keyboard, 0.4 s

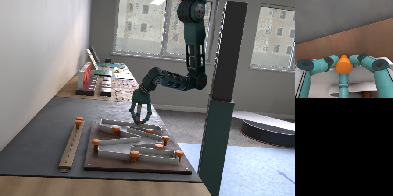R 0 375 1348, 0 100 -3, 79 -2 -61, 24, tips 0 -19 151, 17 10 151, -18 11 152. Base. Camera 422, 2 19 98, 99 -11 0

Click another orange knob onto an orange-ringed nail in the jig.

> a1 f7 z10 thumb 0 0 -1 middle 0 1 1
